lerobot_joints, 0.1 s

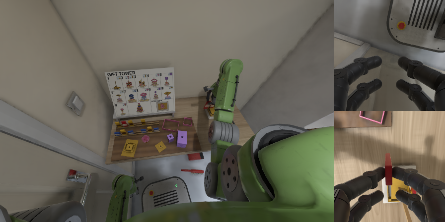R joints 29 3 76 42 110 162 87, 502 -415 1050, 6 1 -100, 99 -12 6, 4, tips 18 -11 147, 18 10 147, -18 16 147, -18 -16 146. L joints -4 -54 35 88 23 -81 38, 196 190 678, 0 0 -100, -98 -20 0, 21, tips 18 18 146, 18 -18 147, -18 -18 147, -18 18 147. Torso joints 757. Base. Head -14 53. Camera 103 -18 1596, 58 -14 -80, -24 -97 0
{"right_j1.pos": 28.6, "right_j2.pos": 2.6, "right_j3.pos": 76.1, "right_j4.pos": 41.8, "right_j5.pos": 110.4, "right_j6.pos": 161.8, "right_j7.pos": 87.5, "right_grip.pos": 4, "right_thumb_x.pos": 18.4, "right_thumb_y.pos": -10.8, "right_thumb_z.pos": 147.2, "right_index_x.pos": 18.4, "right_index_y.pos": 9.6, "right_index_z.pos": 147.2, "right_middle_x.pos": -18.4, "right_middle_y.pos": 16.4, "right_middle_z.pos": 147.0, "right_ring_x.pos": -18.4, "right_ring_y.pos": -16.4, "right_ring_z.pos": 146.3, "left_j1.pos": -3.7, "left_j2.pos": -54.0, "left_j3.pos": 35.0, "left_j4.pos": 87.6, "left_j5.pos": 23.1, "left_j6.pos": -81.2, "left_j7.pos": 38.3, "left_grip.pos": 16, "left_thumb_x.pos": 18.4, "left_thumb_y.pos": 18.4, "left_thumb_z.pos": 146.4, "left_index_x.pos": 18.4, "left_index_y.pos": -18.1, "left_index_z.pos": 146.8, "left_middle_x.pos": -18.4, "left_middle_y.pos": -18.1, "left_middle_z.pos": 146.8, "left_ring_x.pos": -18.4, "left_ring_y.pos": 18.0, "left_ring_z.pos": 146.6, "t1.pos": 757.4, "forward.pos": 0.0, "left.pos": 0.0, "turn_left.pos": 0.0, "pan.pos": -13.9, "tilt.pos": 53.3}

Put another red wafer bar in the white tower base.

{"right_j1.pos": 34.1, "right_j2.pos": 10.3, "right_j3.pos": 72.8, "right_j4.pos": 37.0, "right_j5.pos": 111.3, "right_j6.pos": 160.3, "right_j7.pos": 82.9, "right_grip.pos": 0, "right_thumb_x.pos": 18.4, "right_thumb_y.pos": -4.4, "right_thumb_z.pos": 144.6, "right_index_x.pos": 18.4, "right_index_y.pos": -0.5, "right_index_z.pos": 142.9, "right_middle_x.pos": -18.4, "right_middle_y.pos": 16.8, "right_middle_z.pos": 147.1, "right_ring_x.pos": -18.4, "right_ring_y.pos": -17.1, "right_ring_z.pos": 146.4, "left_j1.pos": -3.8, "left_j2.pos": -54.0, "left_j3.pos": 35.0, "left_j4.pos": 87.6, "left_j5.pos": 23.0, "left_j6.pos": -81.2, "left_j7.pos": 38.4, "left_grip.pos": 16, "left_thumb_x.pos": 18.4, "left_thumb_y.pos": 18.3, "left_thumb_z.pos": 146.4, "left_index_x.pos": 18.4, "left_index_y.pos": -17.7, "left_index_z.pos": 146.9, "left_middle_x.pos": -18.4, "left_middle_y.pos": -17.7, "left_middle_z.pos": 146.9, "left_ring_x.pos": -18.4, "left_ring_y.pos": 17.7, "left_ring_z.pos": 146.9, "t1.pos": 757.4, "forward.pos": 0.0, "left.pos": 0.1, "turn_left.pos": 0.0, "pan.pos": -13.9, "tilt.pos": 53.3}
